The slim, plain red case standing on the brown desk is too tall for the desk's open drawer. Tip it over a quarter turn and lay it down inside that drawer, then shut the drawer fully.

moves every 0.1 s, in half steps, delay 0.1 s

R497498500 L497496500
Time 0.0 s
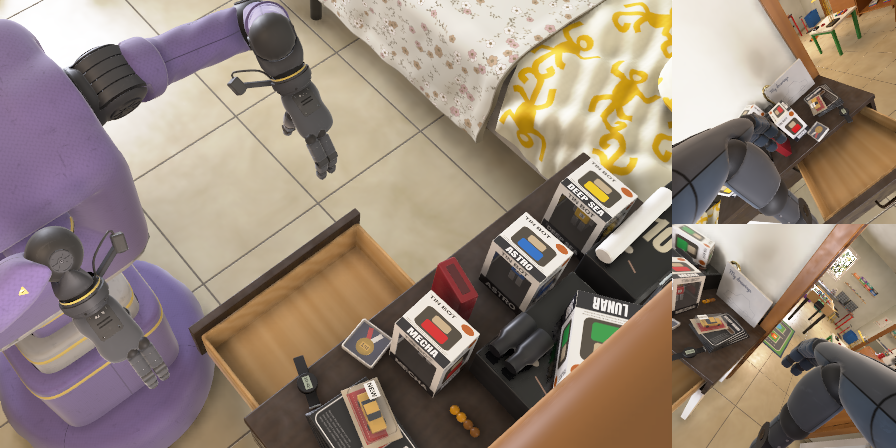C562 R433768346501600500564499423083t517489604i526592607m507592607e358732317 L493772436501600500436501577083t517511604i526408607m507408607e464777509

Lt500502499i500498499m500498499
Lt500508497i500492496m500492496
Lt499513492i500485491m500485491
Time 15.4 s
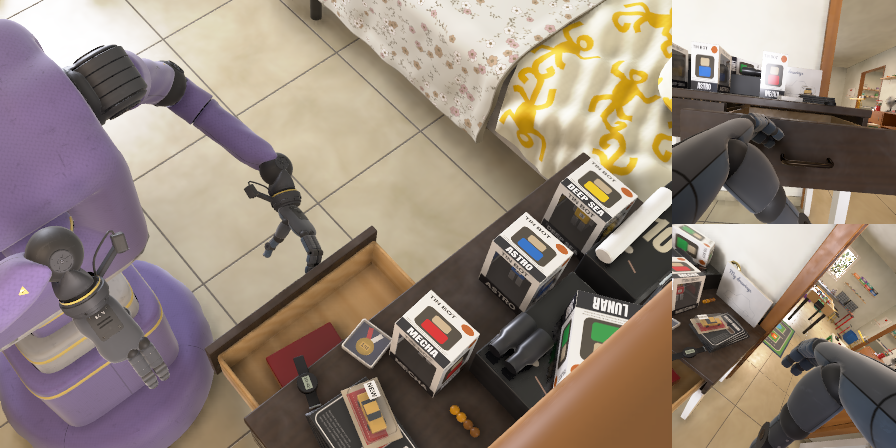C562 R433769346500600500564500423083t517489604i526592607m507592607e358732317 L485868426478558421418533547083t517518600i526402603m507402603e419818504

L555496428e568516456
L557496430e566516449
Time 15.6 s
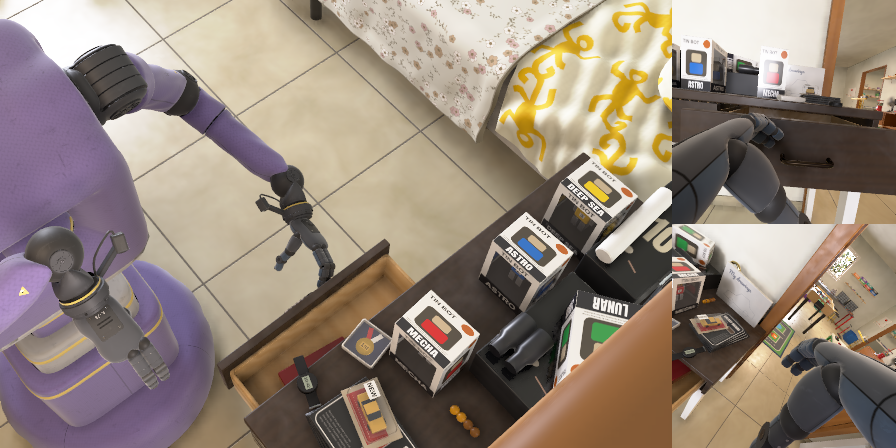C562 R433768346500600500564499423083t517489604i526592607m507592607e358732317 L491868419478558421418533547083t517518600i526402603m507402603e426820499

L557496430499500499500m500497499e563514444
L555496431
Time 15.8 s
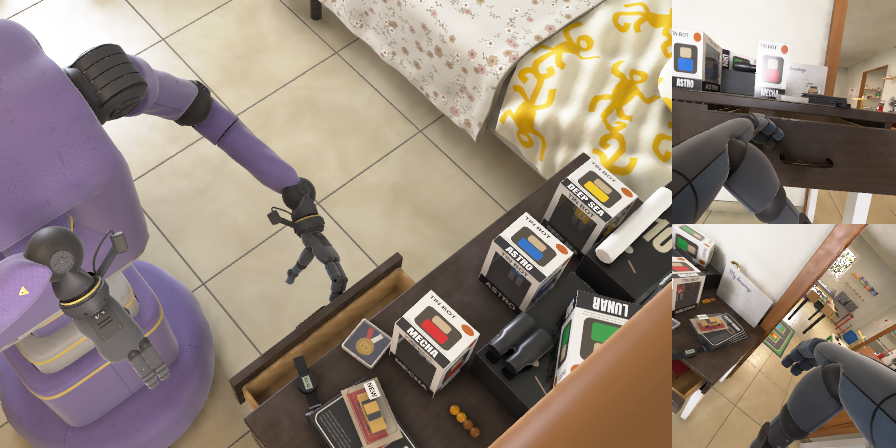C562 R433769346500600500564500423083t517489604i526592607m507592607e358732317 L497868411478557421418533547083t517518600i526402603m507402603e433821493

L553496434
L540496447
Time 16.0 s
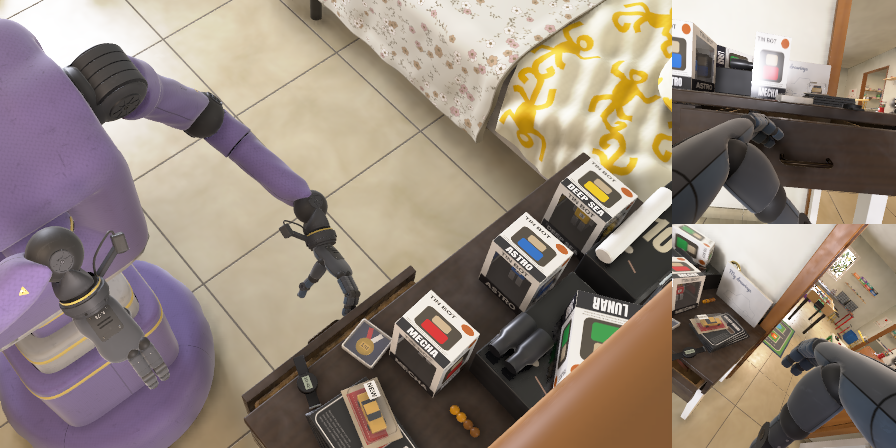C562 R433769346500600500564500423083t517489604i526592607m507592607e358732317 L503868404478557421418533547083t517518600i526402603m507402603e438822487

L527496465m500497499
L513496482m500497499
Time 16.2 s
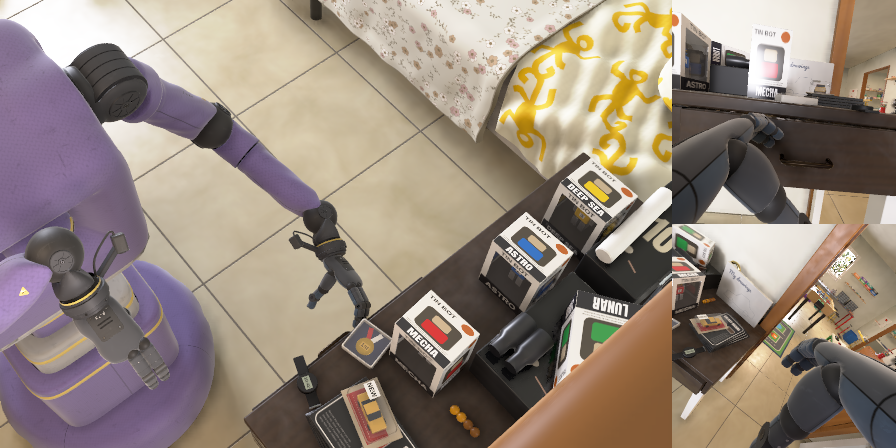C562 R433769346500600500564500423083t517489604i526592607m507592607e358732317 L507868400478557421418533547083t517518600i526401603m507401603e441823482

L504496493
hold
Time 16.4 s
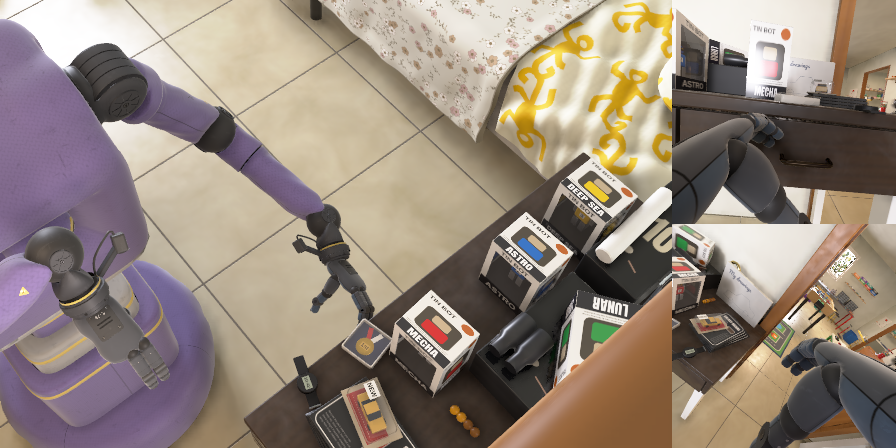C562 R433769346500600500564500423083t517489604i526592607m507592607e358732317 L507867399478557421418533547083t517518600i526401603m507401603e442823482

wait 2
L499498499
L501498496
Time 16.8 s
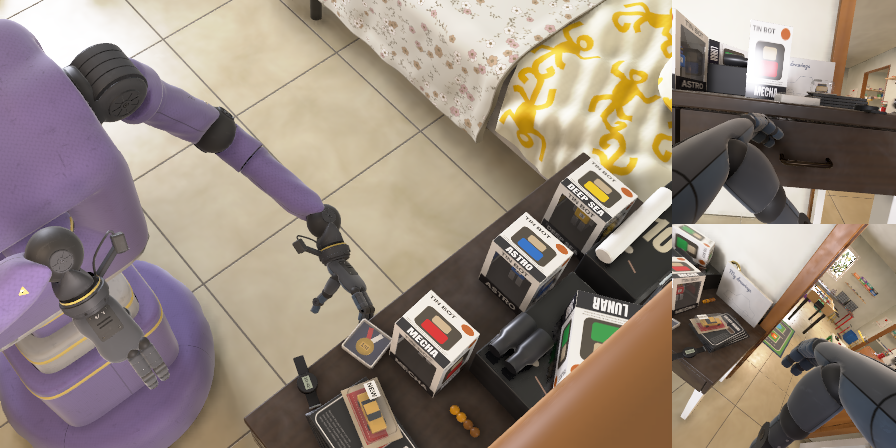C562 R433768346500600500564500423083t517489604i526592607m507592607e358732317 L507868399478557421418533547083t517518600i526401603m507401603e442823481

L503496494
L503496494
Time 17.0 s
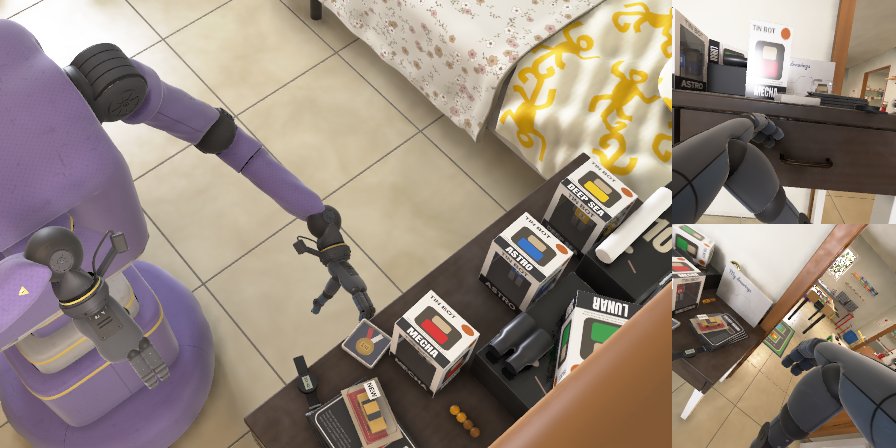C562 R433769346500600500564500423083t517489604i526592607m507592607e358732317 L508868398478557421418533547083t517518600i526401603m507401603e443823481

L501496496
L503498494
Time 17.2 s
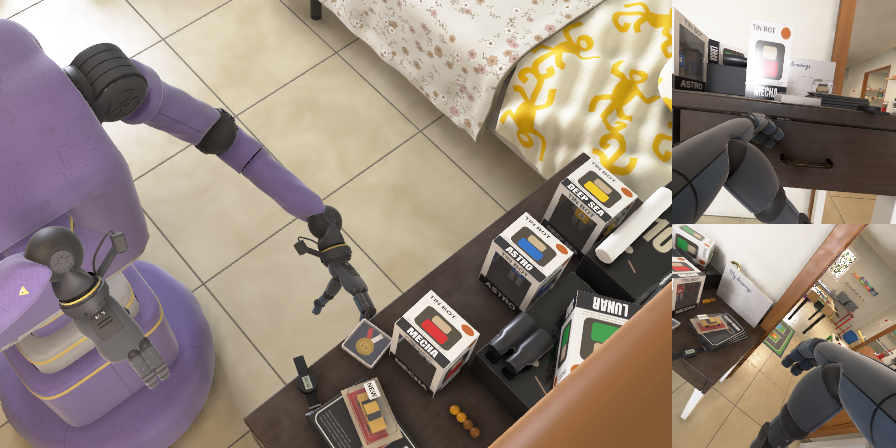C562 R433768346500600500564499423083t517489604i526592607m507592607e358732317 L508867398479557421418534546083t517518600i526402603m507402603e443823480

L497496500
L497498500m500495498
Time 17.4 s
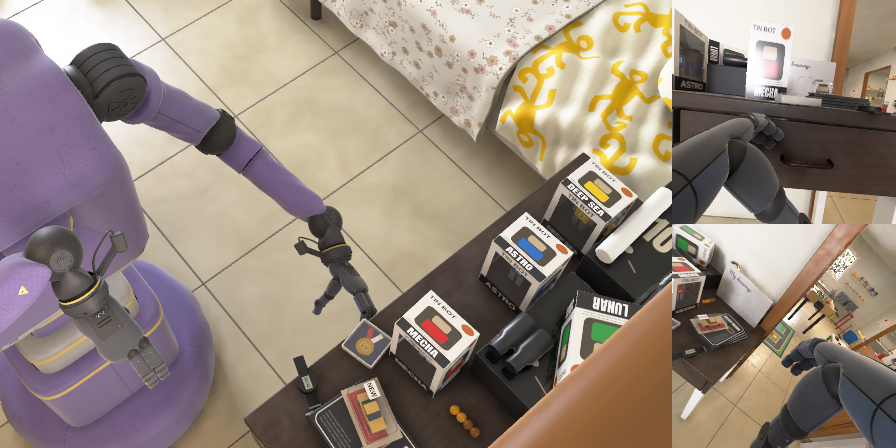C562 R433768346500600500564499423083t517489604i526592607m507592607e358732317 L508867398479557421418534546083t517518600i526402603m507402603e443823480

hold
hold
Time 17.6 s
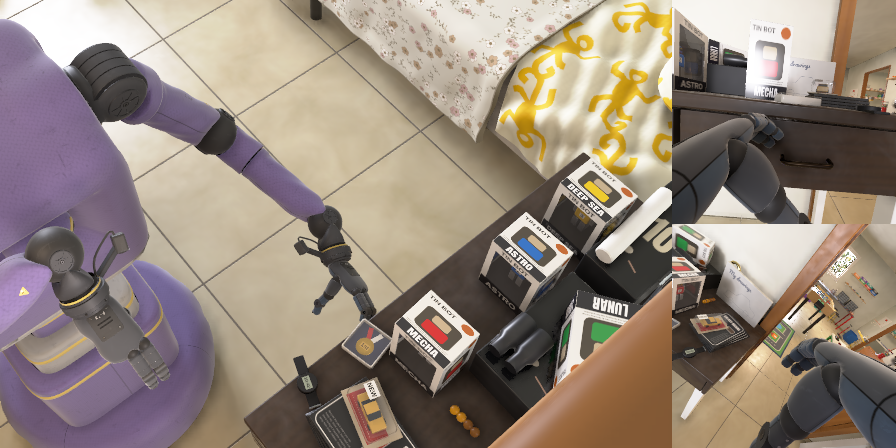C562 R433769346500600500564500423083t517489604i526592607m507592607e358732317 L508867398479557421418534546083t517518600i526402603m507402603e443823480

Lm500495499
hold
Lm500495498
L492498506
L482498516
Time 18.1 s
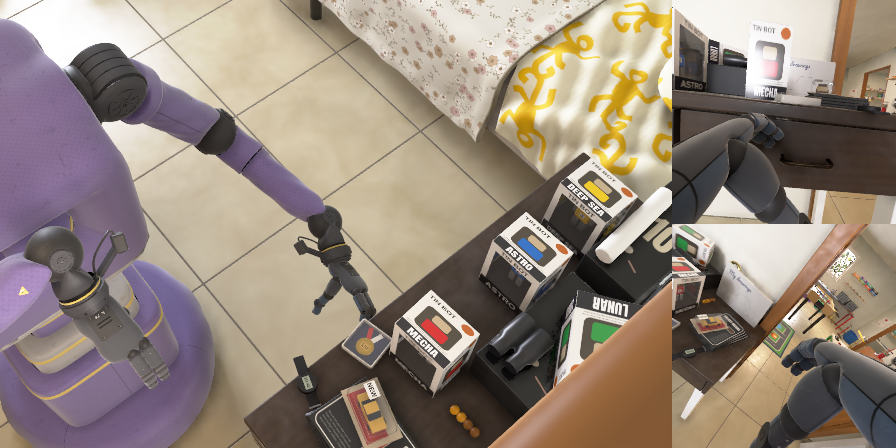C562 R433769346500600500564500423083t517489604i526592607m507592607e358732317 L508867398479557421418534546083t517518600i526401603m507401603e442823481

L470494532m500498499
L458490548m500501500
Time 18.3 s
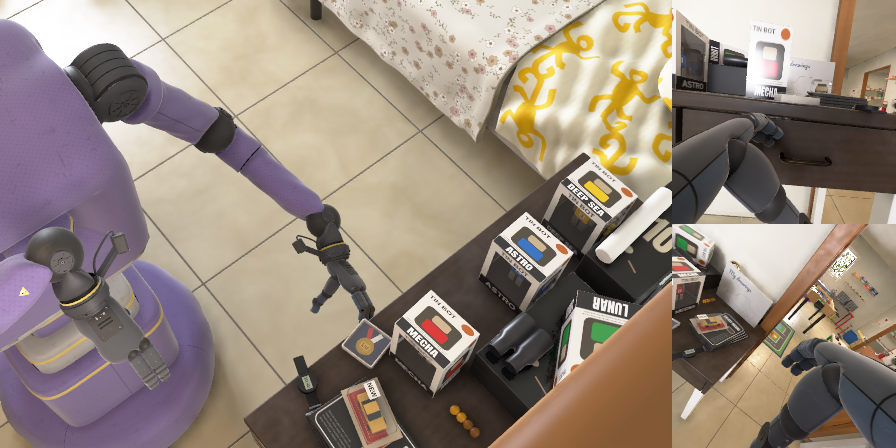C562 R433769346500600500564500423083t517489604i526592607m507592607e358732317 L506868400478557421418533547083t517518600i526399602m507399602e440823484

L451488559
L451484556
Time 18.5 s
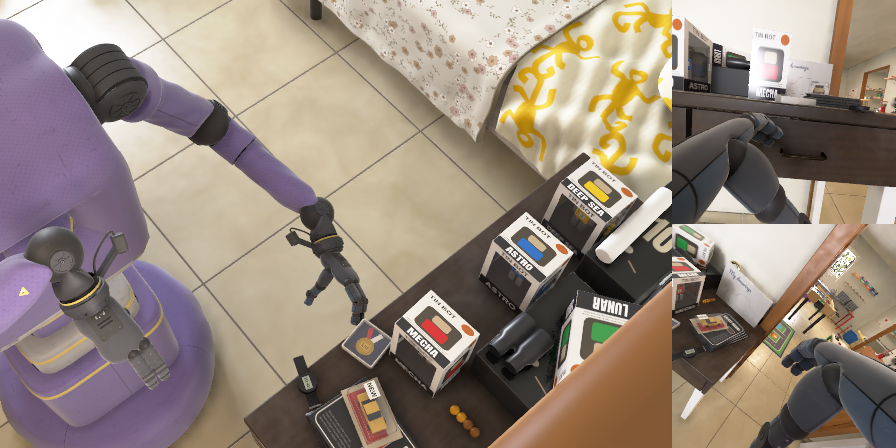C562 R433769346500600500564500423083t517489604i526592607m507592607e358732317 L501867406479558421418533547083t517518600i526400602m507400602e435822491

L461484545
L472488531m500501500e480488531
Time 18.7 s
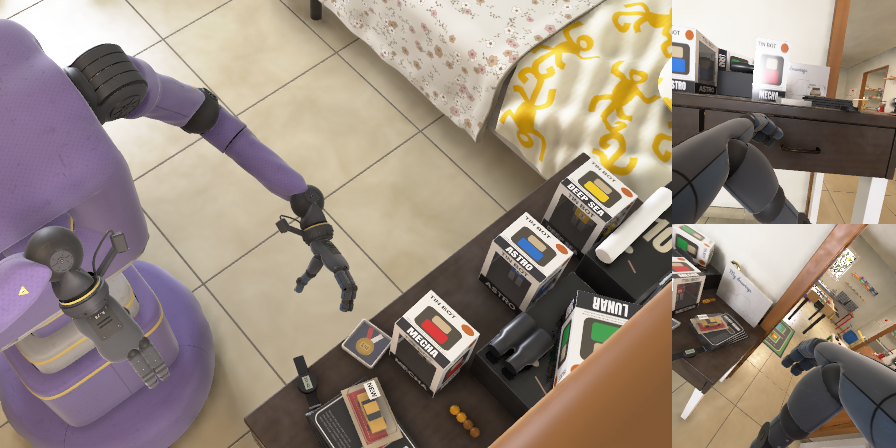C562 R433768346500600500564500423083t517489604i526592607m507592607e358732317 L497865412479558421418533547083t517518600i526400602m507400602e430821496

L484492518
hold
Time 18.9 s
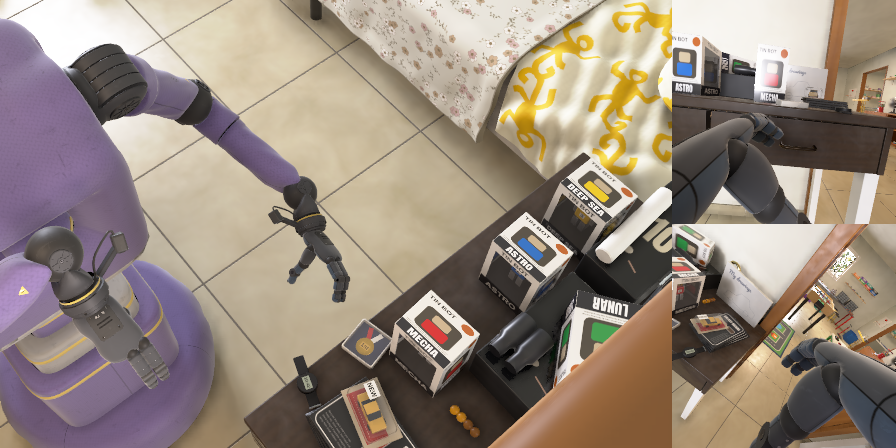C562 R433768346500600500564500423083t517489604i526592607m507592607e358732317 L494865415478557421418533547083t517518600i526401602m507401602e429819498

hold
L497498500
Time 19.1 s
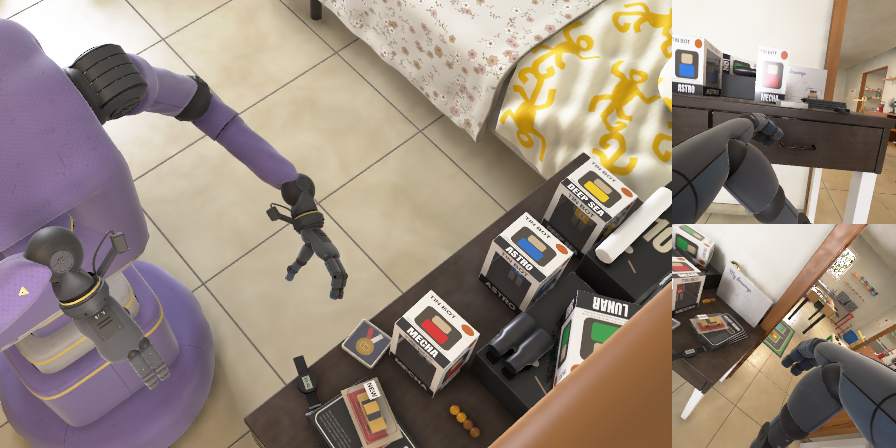C562 R433769346500600500564500423083t517489604i526592607m507592607e358732317 L494865415478557421418533547083t517518600i526401602m507401602e429819498

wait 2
L496498499
hold
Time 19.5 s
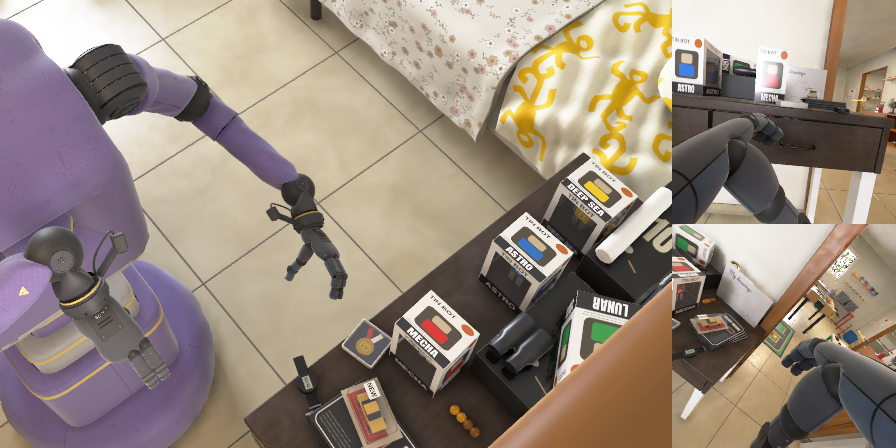C562 R433769346500600500564500423083t517489604i526592607m507592607e358732317 L494865415478557421418533547083t517518600i526401602m507401602e429820498

hold
hold
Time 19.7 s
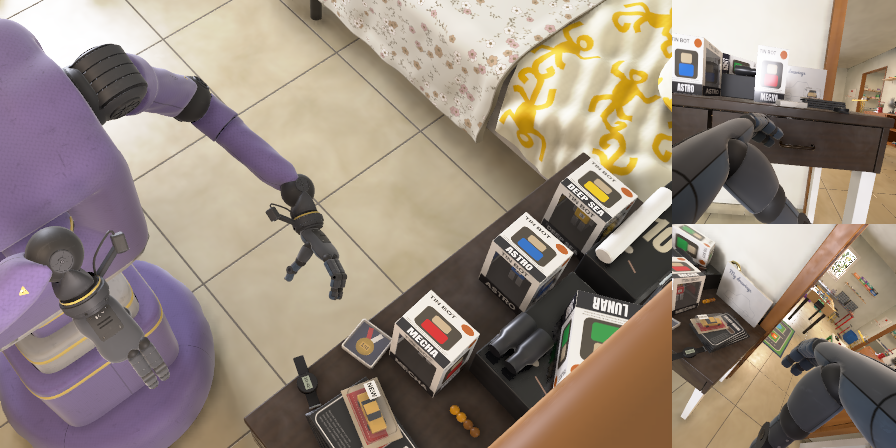C562 R433769346500600500564500423083t517489604i526592607m507592607e358732317 L494865415478557421418533547083t517518600i526401602m507401602e429820498

hold
hold
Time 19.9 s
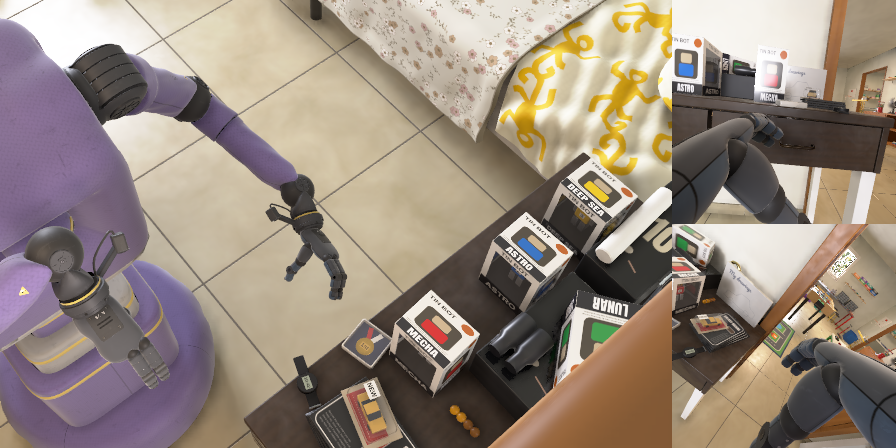C562 R433769346500600500564500423083t517489604i526592607m507592607e358732317 L494865415478557421418533547083t517518600i526401602m507401602e429820498

hold
hold
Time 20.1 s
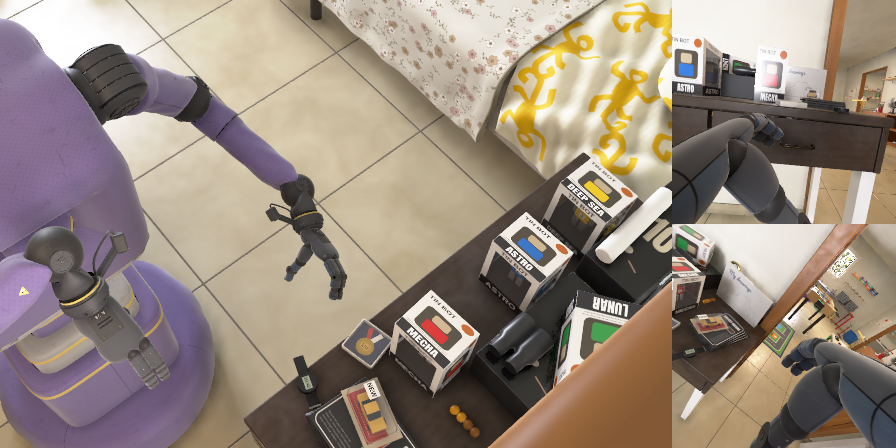C562 R433769346500600500564500423083t517489604i526592607m507592607e358732317 L494865415478557421418533547083t517518600i526401602m507401602e429820498

hold
hold
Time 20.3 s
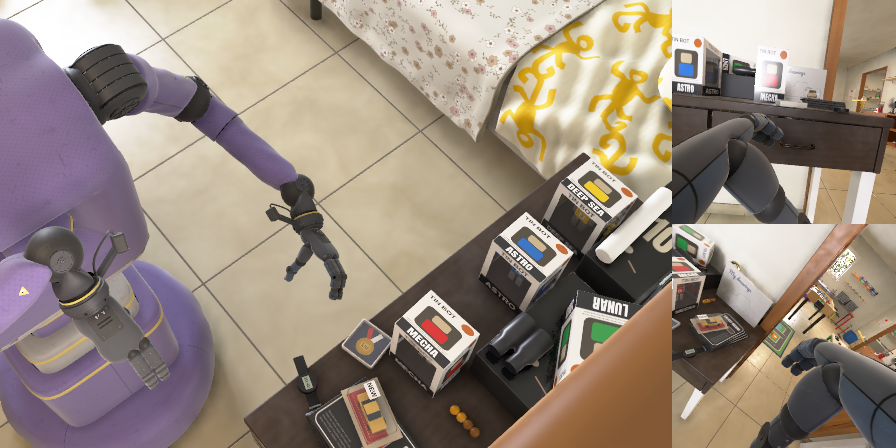C562 R433769346500600500564500423083t517489604i526592607m507592607e358732317 L494865415478557421418533547083t517518600i526401602m507401602e429820498

done
